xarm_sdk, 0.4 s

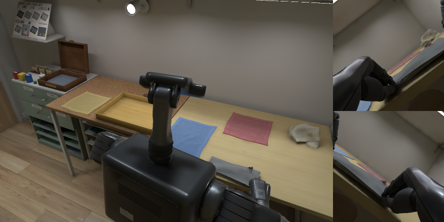R 439 -216 773, 72 25 -65, 61 23 76, 0, tips 15 41 125, 21 51 126, 4 47 126, -13 47 122, -28 49 109. L 420 -32 774, 75 -7 -66, -65 8 -75, 0, tips 15 -43 124, 22 -51 126, 4 -48 126, -12 -47 122, -28 -49 109. Base. Camera -337 -272 1602, 71 46 -54, 54 -84 -1
right.set_servo_cartesian([438.5, -216.0, 773.1, 130.9, 0.8, 109.7])
right.set_gripper_position(0)
right.move_thumb(15.0, 41.1, 124.5)
right.move_index(21.2, 50.8, 125.7)
right.move_middle(4.1, 47.3, 125.6)
right.move_ring(-12.7, 46.6, 122.0)
right.move_little(-27.7, 48.7, 109.3)
left.set_servo_cartesian([420.4, -32.5, 773.7, -131.2, 0.9, -95.9])
left.set_gripper_position(0)
left.move_thumb(15.1, -43.0, 124.4)
left.move_index(21.5, -51.3, 125.8)
left.move_middle(4.0, -47.6, 125.6)
left.move_ring(-12.5, -46.9, 122.0)
left.move_little(-28.0, -49.0, 108.7)
base.move(0.0, 0.0, 0.0)

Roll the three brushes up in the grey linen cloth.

right.set_servo_cartesian([439.4, -215.6, 774.9, 130.8, 0.8, 109.7])
right.set_gripper_position(2)
right.move_thumb(17.0, 57.1, 118.5)
right.move_index(20.2, 40.8, 121.7)
right.move_middle(4.1, 43.3, 123.6)
right.move_ring(-12.7, 48.6, 122.0)
right.move_little(-27.7, 50.7, 109.4)
left.set_servo_cartesian([420.6, -32.3, 775.7, -131.2, 0.9, -95.9])
left.move_thumb(16.1, -51.0, 122.4)
left.move_index(20.5, -46.3, 123.9)
left.move_middle(4.0, -45.5, 124.6)
left.move_ring(-12.5, -48.9, 122.0)
left.move_little(-28.0, -50.0, 109.7)
